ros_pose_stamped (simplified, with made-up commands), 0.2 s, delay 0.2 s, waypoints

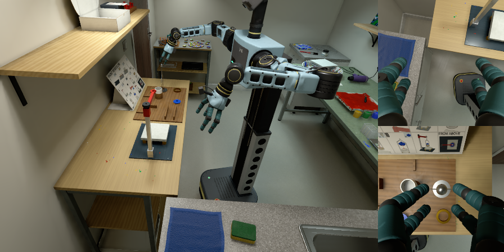R 464 -567 268, 41 -10 -90, -25 -97 0, 33, tips 18 -25 131, 19 25 131, -19 24 131, -19 -25 131. L 402 388 375, 42 -3 -91, -9 -100 0, 99, tips 19 58 131, 19 -57 131, -19 -58 131, -19 58 131. Base. Camera 628 1074 886, -18 -77 -60, -98 20 4
right_pose: {position: {x: 0.4636, y: -0.5672, z: 0.2676}, orientation: {x: 0.968, y: -0.122, z: 0.217, w: 0.025}}
right_gripper: {position: 0.0331}
right_thumb: {thumb_x: 0.0184, thumb_y: -0.0245, thumb_z: 0.1313}
right_index: {index_x: 0.0186, index_y: 0.0248, index_z: 0.1314}
right_middle: {middle_x: -0.0186, middle_y: 0.0243, middle_z: 0.1312}
right_ring: {ring_x: -0.0186, ring_y: -0.0247, ring_z: 0.1313}
left_pose: {position: {x: 0.4018, y: 0.3880, z: 0.3745}, orientation: {x: 0.975, y: -0.044, z: 0.217, w: 0.008}}
left_gripper: {position: 0.0992}
left_thumb: {thumb_x: 0.0186, thumb_y: 0.0579, thumb_z: 0.1311}
left_index: {index_x: 0.0186, index_y: -0.0574, index_z: 0.1311}
left_middle: {middle_x: -0.0186, middle_y: -0.0576, middle_z: 0.1310}
left_ring: {ring_x: -0.0186, ring_y: 0.0579, ring_z: 0.1312}
base: {forward: 0.0000, left: 0.0000, turn_left: 0.000}

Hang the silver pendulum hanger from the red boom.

right_pose: {position: {x: 0.4606, y: -0.5683, z: 0.2281}, orientation: {x: 0.968, y: -0.122, z: 0.217, w: 0.025}}
right_gripper: {position: 0.0344}
right_thumb: {thumb_x: 0.0185, thumb_y: -0.0244, thumb_z: 0.1313}
right_index: {index_x: 0.0186, index_y: 0.0246, index_z: 0.1315}
right_middle: {middle_x: -0.0186, middle_y: 0.0240, middle_z: 0.1312}
right_ring: {ring_x: -0.0186, ring_y: -0.0250, ring_z: 0.1313}
left_pose: {position: {x: 0.4018, y: 0.3888, z: 0.3744}, orientation: {x: 0.976, y: -0.045, z: 0.212, w: 0.008}}
left_gripper: {position: 0.0998}
left_thumb: {thumb_x: 0.0186, thumb_y: 0.0577, thumb_z: 0.1314}
left_index: {index_x: 0.0186, index_y: -0.0578, index_z: 0.1310}
left_middle: {middle_x: -0.0186, middle_y: -0.0578, middle_z: 0.1310}
left_ring: {ring_x: -0.0186, ring_y: 0.0584, ring_z: 0.1314}
base: {forward: -0.0001, left: -0.0001, turn_left: 0.000}
